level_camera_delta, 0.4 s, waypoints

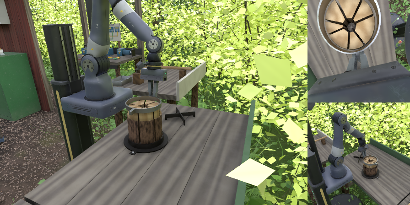R -17 317 881, -8 98 -16, -89 0 45, 12. Base. Camera 497, -2 37 93, 100 4 0

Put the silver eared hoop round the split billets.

R500508500499500500488 B500500500
